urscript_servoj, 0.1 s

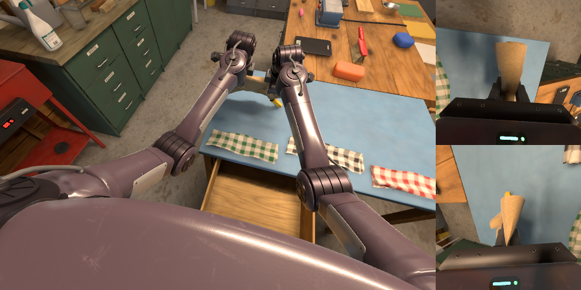R joints 46 -9 -21 61 6 -83 -73, 716 -45 1023, 42 0 -91, -91 2 -42, 4. L joints 44 -7 -17 66 12 -87 -85, 714 88 1039, 42 0 -91, 91 -1 42, 26. Torso joints 821. Base. Camera 124 19 1516, 49 14 -86, 27 -96 0
servoj([0.8033, -0.1520, -0.3597, 1.0645, 0.1035, -1.4550, -1.2681]) # right
rq_move(245) # right
servoj([0.7746, -0.1209, -0.2887, 1.1593, 0.2117, -1.5118, -1.4846]) # left
rq_move(195) # left
set_torso([0.821])
set_base([0.000, 0.000, 0.0000])

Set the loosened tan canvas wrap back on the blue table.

servoj([0.7977, -0.1587, -0.3302, 1.0576, 0.0895, -1.4434, -1.2799]) # right
rq_move(248) # right
servoj([0.7720, -0.1174, -0.2875, 1.1489, 0.2126, -1.4975, -1.4809]) # left
rq_move(211) # left
set_base([0.000, 0.000, 0.0001])
